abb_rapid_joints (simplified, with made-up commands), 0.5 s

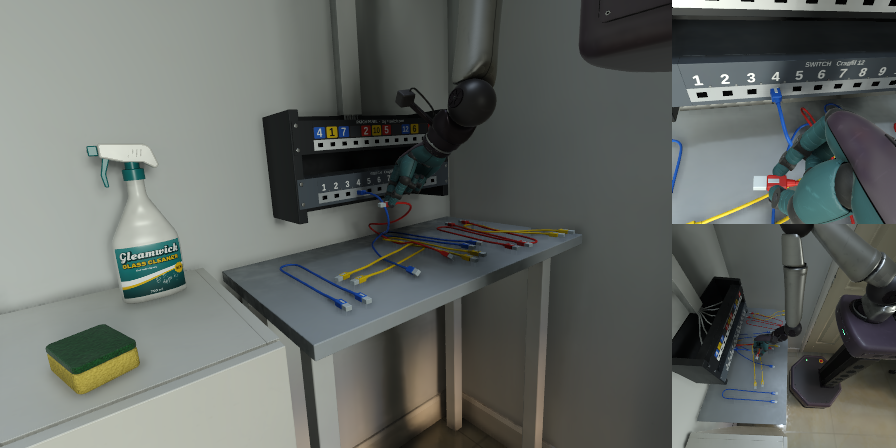R joints 9 66 17 120 7 -53 24, 506 94 923, 26 44 -86, 88 -48 1, 1, tips 12 35 124, 17 57 126, 6 45 63, -10 43 56, -22 42 51. Torso joints 871. Base. Camera -43 588 1031, 82 -53 -20, -56 -83 -8
MoveAbsJ [8.5,66.0,16.8,120.4,7.0,-53.0,24.3], v10, fine, tool0;
g_MoveTo 0.6;
Set_thumb [12.5,35.5,123.8];
Set_index [16.6,57.4,126.1];
Set_middle [6.2,44.6,62.8];
Set_ring [-10.1,43.0,55.9];
Set_little [-22.0,42.1,50.6];
Set_torso [870.6];
Set_base [0.0,0.0,0.0];

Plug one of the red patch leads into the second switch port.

MoveAbsJ [-5.1,66.6,26.0,112.0,56.8,-64.6,23.3], v150, fine, tool0;
g_MoveTo 0.0;
Set_thumb [19.4,60.8,112.8];
Set_index [21.2,30.6,113.4];
Set_middle [6.2,44.6,63.6];
Set_ring [-10.7,42.6,55.5];
Set_little [-21.6,42.1,50.5];
Set_base [0.2,0.0,0.0];
